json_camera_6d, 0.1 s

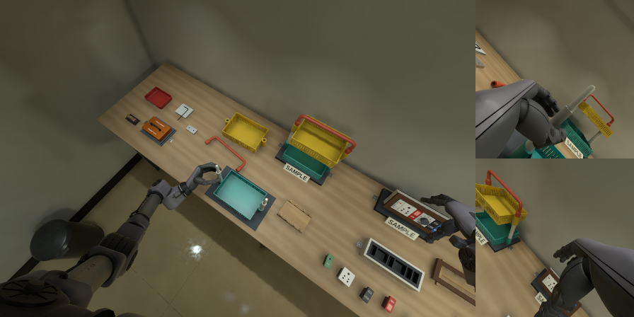R 565 179 590, 0 40 91, 34 -86 38, 96, tips 15 -12 123, 26 105 124, 5 106 125, -16 106 122, -40 102 103. L -85 68 855, 100 1 0, -1 96 -27, 31, tips 15 -23 125, 23 -70 125, 5 -70 125, -13 -70 122, -33 -70 110. Base. Head 20 66. Camera 936, 0 -41 -91
{"right": {"position": [0.565, 0.179, 0.590], "rotation": [-0.939, -0.315, 0.138, 0.343, -0.859, 0.380], "gripper": 0.096, "thumb": [0.015, -0.012, 0.123], "index": [0.026, 0.105, 0.124], "middle": [0.005, 0.106, 0.125], "ring": [-0.016, 0.106, 0.122], "little": [-0.040, 0.102, 0.103]}, "left": {"position": [-0.085, 0.068, 0.855], "rotation": [0.003, -0.274, -0.962, -0.010, 0.962, -0.274], "gripper": 0.031, "thumb": [0.015, -0.023, 0.125], "index": [0.023, -0.070, 0.125], "middle": [0.005, -0.070, 0.125], "ring": [-0.013, -0.070, 0.122], "little": [-0.033, -0.070, 0.110]}, "base": [0.000, 0.000, 0.000], "head": [0.351, 1.152]}

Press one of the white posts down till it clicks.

{"right": {"position": [0.565, 0.179, 0.590], "rotation": [-0.939, -0.315, 0.138, 0.343, -0.859, 0.380], "gripper": 0.096, "thumb": [0.015, -0.012, 0.123], "index": [0.026, 0.105, 0.124], "middle": [0.005, 0.106, 0.125], "ring": [-0.016, 0.106, 0.122], "little": [-0.040, 0.102, 0.103]}, "left": {"position": [-0.104, 0.068, 0.855], "rotation": [0.003, -0.274, -0.962, -0.010, 0.962, -0.274], "gripper": 0.033, "thumb": [0.015, -0.023, 0.125], "index": [0.023, -0.070, 0.125], "middle": [0.005, -0.071, 0.125], "ring": [-0.013, -0.071, 0.122], "little": [-0.033, -0.071, 0.110]}, "base": [0.000, 0.000, 0.000], "head": [0.350, 1.152]}
